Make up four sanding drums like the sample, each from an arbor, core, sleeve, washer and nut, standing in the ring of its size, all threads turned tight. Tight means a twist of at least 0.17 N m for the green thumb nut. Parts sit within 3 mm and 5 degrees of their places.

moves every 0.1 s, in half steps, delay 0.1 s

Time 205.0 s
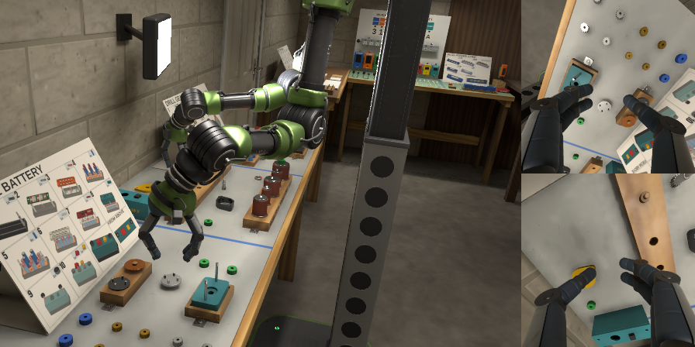C521 R434640611499600500585501447033t500474645i512524647m488525647e529568628 L459624447500600500402500482043t500530645i512471646m488471647e525573521

B540549499
B538547499
B533541499
B526532499
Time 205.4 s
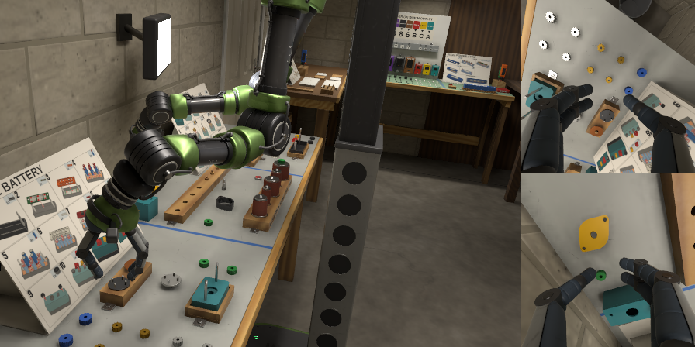C521 R415640598500600500584500446033t500474645i512524647m488525647e514569616 L440625434501600500402501482043t500530645i512471646m488471647e509573510

B518522500
B508511500
hold
hold
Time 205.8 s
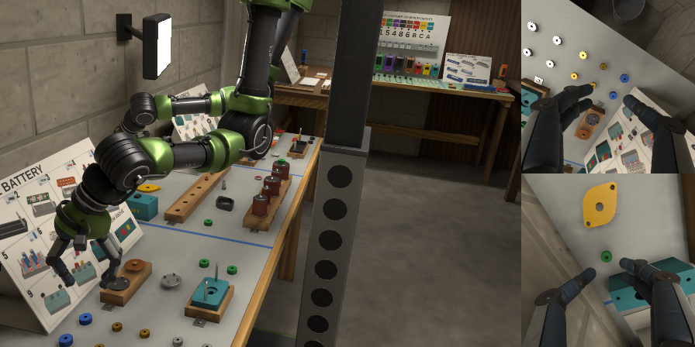C521 R407640592500600500584500446033t500474645i512524647m488525647e505569609 L432624428501600500402501482043t500530645i512471646m488471647e500573503

R505496503
hold
hold
hold
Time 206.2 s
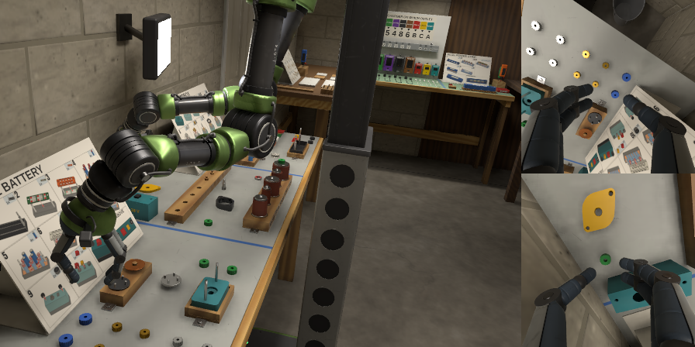C521 R408640593499600500584501446033t500474645i512524647m488525647e504569609 L433624429500600500402500482043t500530645i512471646m488471647e499573502

hold
hold
hold
hold
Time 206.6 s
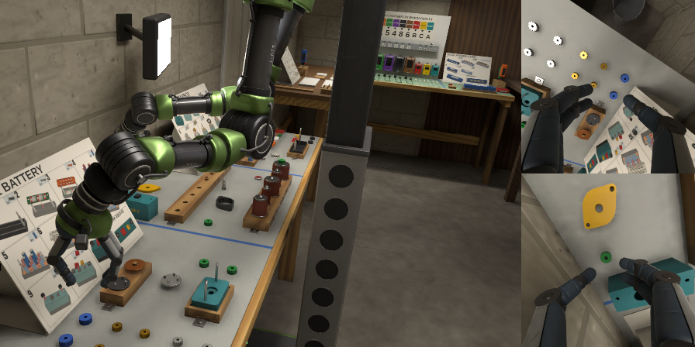C521 R407640592500600500584500446033t500474645i512524647m488525647e504569609 L432624428500600500402500482043t500530645i512471646m488471647e499573502

R501498502 L501498502
hold
hold
hold
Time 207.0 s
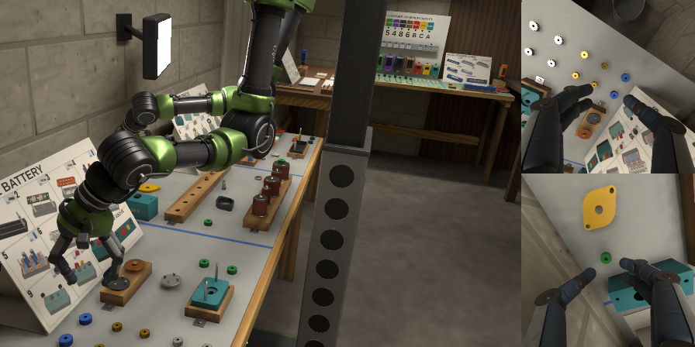C521 R408640592500600500584500446033t500474645i512524647m488525647e504569609 L432624428500600500402500482043t500530645i512471646m488471647e499573502

hold
hold
hold
hold
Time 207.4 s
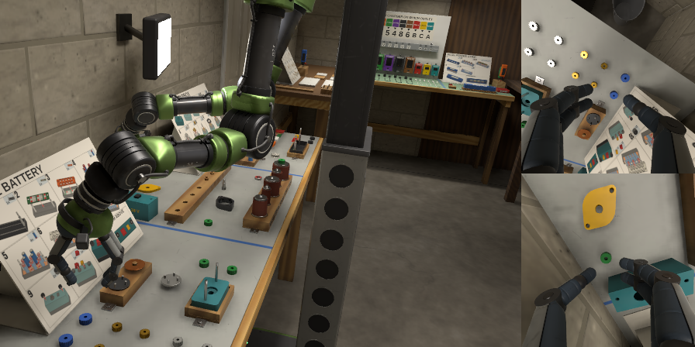C521 R408640592500600500584500446033t500474645i512524647m488525647e504569609 L432624428500600500402500482043t500530645i512471646m488471647e499573502

R493524498
R486548496500498500500
R486576496
R492588499t500504500i500496500m500495500
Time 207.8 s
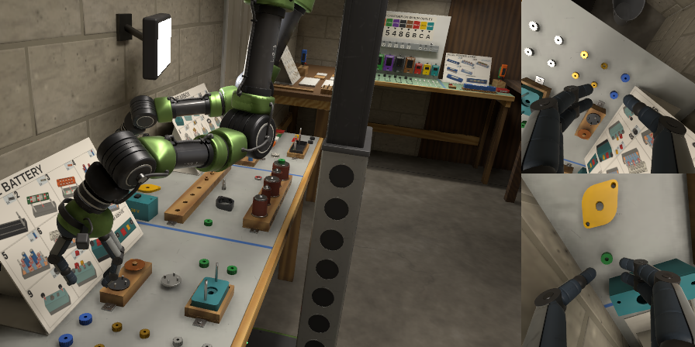C521 R406644592500600500585500447033t500474645i512524647m488525647e502568608 L432624428500600500402500482043t500530645i512471646m488471647e499573502

R497582500t500505500i500495500
R501568502t500505500i500495500m500495500
R503544500t500505500i500495500m500495500
Rt500505500i500495500m500495500
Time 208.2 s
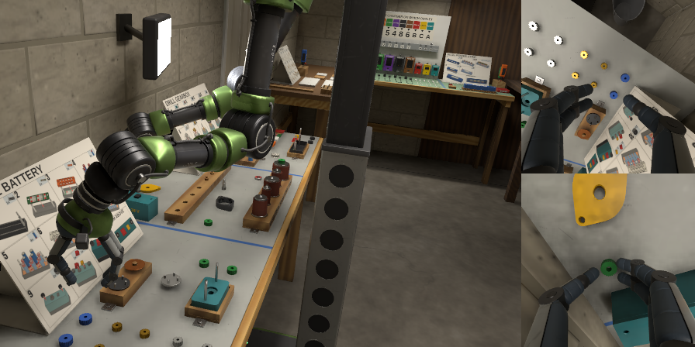C521 R405656592500600500585500447024t500479645i512519647m488520647e496565606 L432624428500600500402500482043t500530645i512471646m488471647e499573502

Rt500505500i500495500m500495500
Rt500501500i500499500m500495500
Rm500499500
Rt500507497i500495498m500495498
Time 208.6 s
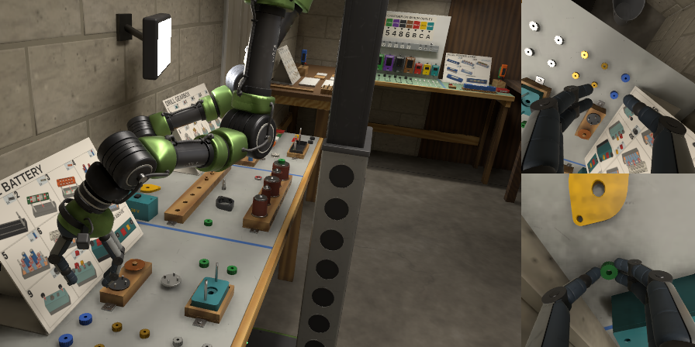C521 R405658592499600500585501447018t500481646i512517647m488516647e494564606 L432624428500600500402500482043t500530645i512471646m488471647e499573502

Rt500513495i500490497m500491497
Rt500517493i500487495m500488495
hold
hold
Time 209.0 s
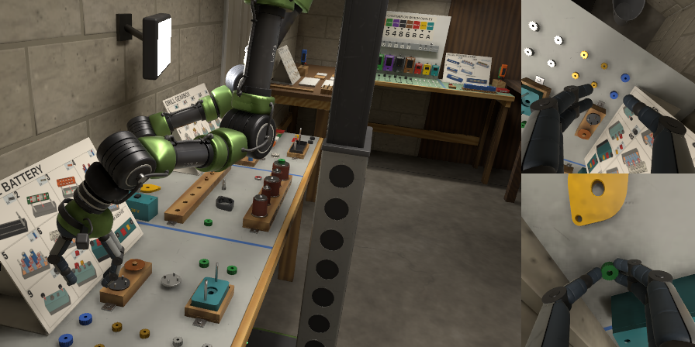C521 R405658592500600500585500447015t500484645i512516646m488516646e494564606 L432624428500600500402500482043t500530645i512471646m488471647e499573502

R503488503m500488496
R504470502500496500500
R510444502500488500500
R523426502500478500500
R555424502500470500500
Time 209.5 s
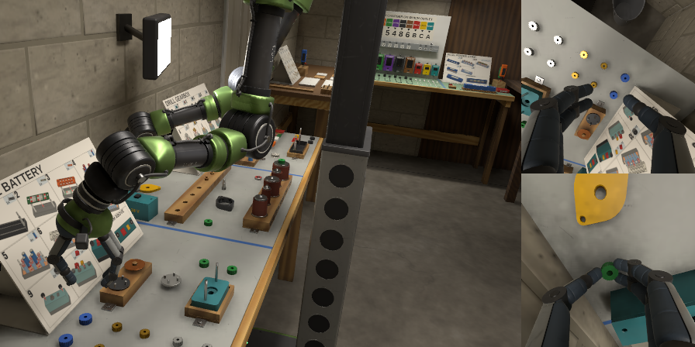C521 R405654592500600500586500450015t500484644i512516646m488516646e497566607 L432624428500600500402500482043t500530645i512471646m488471647e499573502

R591432501500466500500
R622452500500464500500
R640470500500464500500
R646476500500462500500
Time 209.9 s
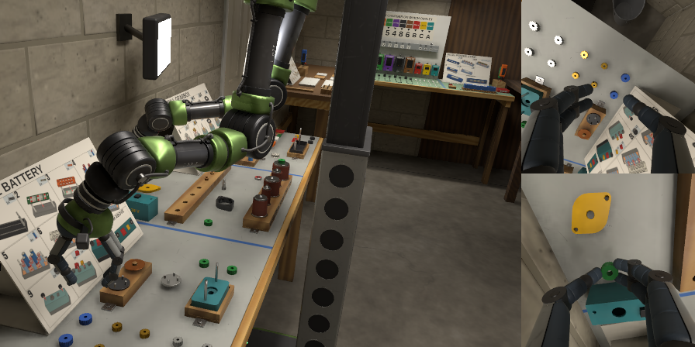C521 R421643592500600500595501468015t500484644i512516646m488516646e519573613 L432624428500600500402500482043t500530645i512471646m488471647e499573502

R648470499500462500500
R646458500499462498500
R643448500499464498500
R642442501499464498500
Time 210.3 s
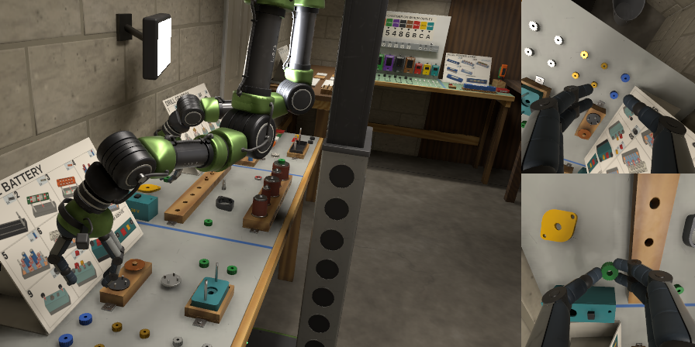C521 R440639592499600500599501484015t500484644i512516646m488516646e535574619 L432624428500600500402500482043t500530645i512471646m488471647e499573502

R640442500500464500500
R643446500500464500500
R643454500499464498500
R639470501499464498500
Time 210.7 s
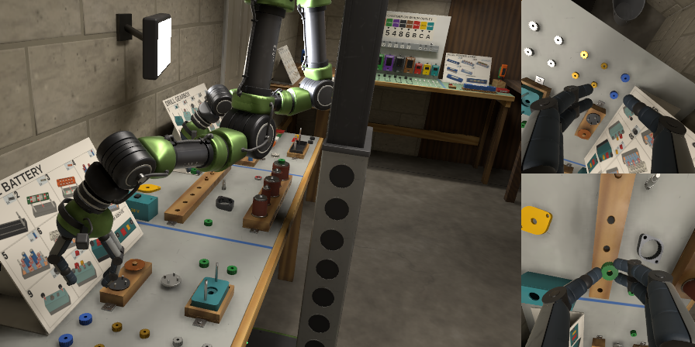C521 R464630592499600500600501506015t500484644i512516646m488516646e560570631 L432624428500600500402500482043t500530645i512471646m488471647e499573502

R630488500499464498500
R609504500499464498500
R584514501499466498500
R551514501499476498500
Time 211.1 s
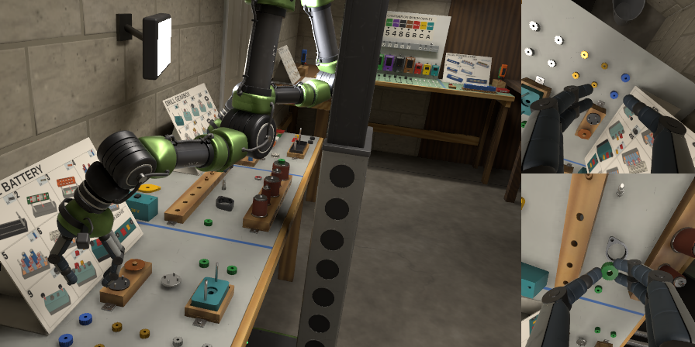C521 R481629592499600500597501522015t500484644i512516646m488516646e570564641 L432624428500600500402500482043t500530645i512471646m488471647e499573502

R527510500500486500500
hold
hold
hold
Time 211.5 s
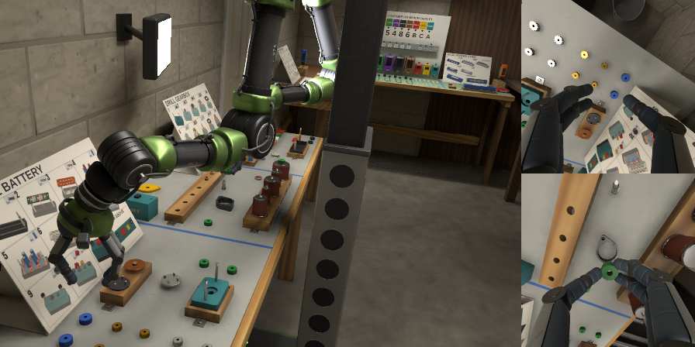C521 R485630592499600500595501531015t500484644i512516646m488516646e573562645 L432624428500600500402500482043t500530645i512471646m488471647e499573502

hold
B498497500
B492490500
Rt500514495m500487495 B483479501
B473468501
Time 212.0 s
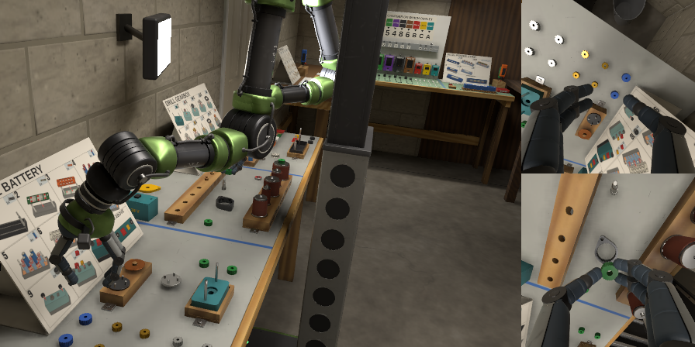C521 R486630592500600500595500531015t500484644i512516646m488516646e575562646 L433625429501600500402501482043t500530645i512471646m488471647e501573503

B466459501
B462453500
B460450501
B461451501
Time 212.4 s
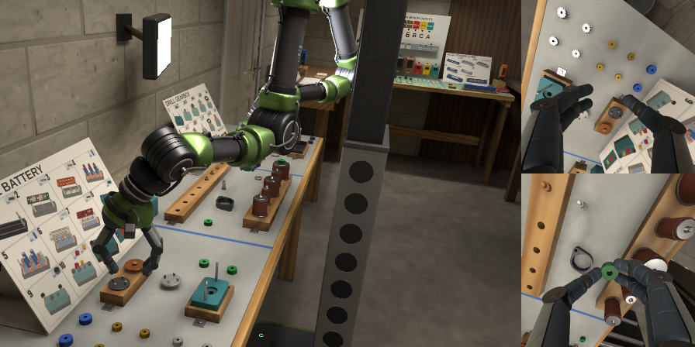C521 R504630605499600500595501531015t500484645i512516646m488515646e592561658 L451624441500600500402500482043t500530645i512471646m488471647e518573516

B464456501
B470464500
B478473500
B487483500
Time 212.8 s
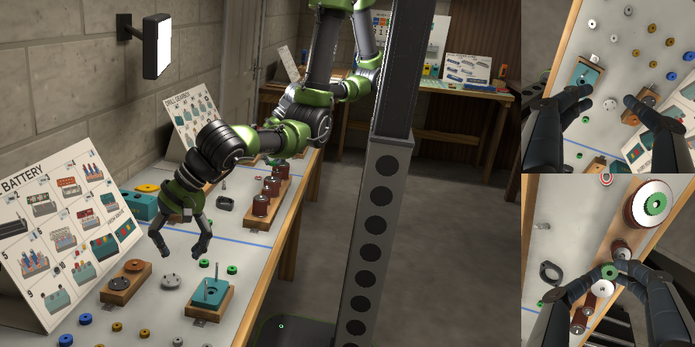C521 R525630620499600500595501531015t500484645i512516646m488515646e613562674 L472623457500600500402500482043t500530645i512471646m488471647e539573531

hold
hold
hold
hold
